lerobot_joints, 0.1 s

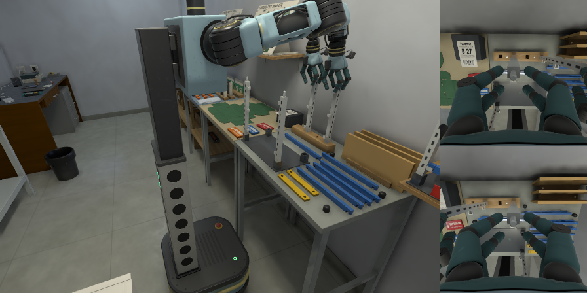R joints 106 14 -117 62 -72 70 -46, 620 -100 1093, 18 0 -98, 0 -100 0, 32, tips 18 -24 131, 19 24 131, -19 24 131, -19 -24 131. L joints 95 6 -97 52 -90 81 -44, 621 40 1092, 18 1 -98, 0 -100 -1, 32, tips 18 24 131, 19 -24 131, -19 -24 131, -19 24 131. Torso joints 811. Base. Camera -193 -855 1350, 31 83 -47, 93 -36 -3
{"right_j1.pos": 106.3, "right_j2.pos": 14.2, "right_j3.pos": -117.2, "right_j4.pos": 62.3, "right_j5.pos": -72.3, "right_j6.pos": 70.4, "right_j7.pos": -46.3, "right_grip.pos": 28, "right_thumb_x.pos": 18.4, "right_thumb_y.pos": -23.9, "right_thumb_z.pos": 131.0, "right_index_x.pos": 18.6, "right_index_y.pos": 23.9, "right_index_z.pos": 130.9, "right_middle_x.pos": -18.6, "right_middle_y.pos": 24.0, "right_middle_z.pos": 130.8, "right_ring_x.pos": -18.6, "right_ring_y.pos": -23.9, "right_ring_z.pos": 130.8, "left_j1.pos": 94.7, "left_j2.pos": 5.8, "left_j3.pos": -96.7, "left_j4.pos": 51.8, "left_j5.pos": -90.2, "left_j6.pos": 81.0, "left_j7.pos": -43.9, "left_grip.pos": 28, "left_thumb_x.pos": 18.3, "left_thumb_y.pos": 24.1, "left_thumb_z.pos": 131.2, "left_index_x.pos": 18.6, "left_index_y.pos": -23.8, "left_index_z.pos": 131.1, "left_middle_x.pos": -18.6, "left_middle_y.pos": -24.0, "left_middle_z.pos": 130.8, "left_ring_x.pos": -18.6, "left_ring_y.pos": 24.0, "left_ring_z.pos": 131.0, "t1.pos": 810.8, "forward.pos": 0.0, "left.pos": 0.0, "turn_left.pos": 0.0}

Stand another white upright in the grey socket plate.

{"right_j1.pos": 106.3, "right_j2.pos": 14.2, "right_j3.pos": -117.2, "right_j4.pos": 62.2, "right_j5.pos": -72.3, "right_j6.pos": 70.4, "right_j7.pos": -46.3, "right_grip.pos": 7, "right_thumb_x.pos": 18.4, "right_thumb_y.pos": -12.0, "right_thumb_z.pos": 131.0, "right_index_x.pos": 18.6, "right_index_y.pos": 11.9, "right_index_z.pos": 130.9, "right_middle_x.pos": -18.6, "right_middle_y.pos": 13.0, "right_middle_z.pos": 130.8, "right_ring_x.pos": -18.6, "right_ring_y.pos": -12.9, "right_ring_z.pos": 130.8, "left_j1.pos": 94.7, "left_j2.pos": 5.8, "left_j3.pos": -96.7, "left_j4.pos": 51.8, "left_j5.pos": -90.2, "left_j6.pos": 81.0, "left_j7.pos": -43.9, "left_grip.pos": 7, "left_thumb_x.pos": 18.3, "left_thumb_y.pos": 12.1, "left_thumb_z.pos": 131.2, "left_index_x.pos": 18.6, "left_index_y.pos": -11.8, "left_index_z.pos": 131.1, "left_middle_x.pos": -18.6, "left_middle_y.pos": -13.0, "left_middle_z.pos": 130.8, "left_ring_x.pos": -18.6, "left_ring_y.pos": 12.0, "left_ring_z.pos": 131.0, "t1.pos": 810.8, "forward.pos": 0.0, "left.pos": 0.0, "turn_left.pos": 0.0}
